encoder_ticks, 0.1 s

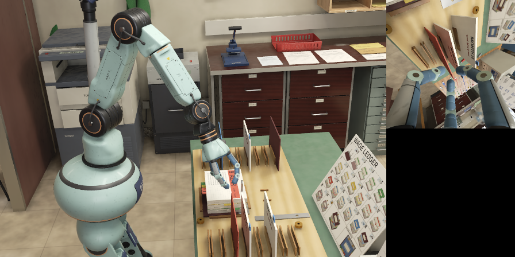R joints 26 17 127 -55 10 78, 425 -256 237, 33 -35 -88, 55 -68 48, 25, tips 0 -21 147, 18 10 147, -18 10 146. Torso joints 321. Base. Camera 309 -1528 1058, 1 90 -44, 100 -4 -5
2346,2239,3490,1419,2159,2932,25,0,-21,147,18,10,147,-18,10,146,321,0,0,2048

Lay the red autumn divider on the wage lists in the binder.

2303,2273,3427,1409,2305,2990,25,0,-20,147,18,10,147,-18,11,146,321,0,0,2048
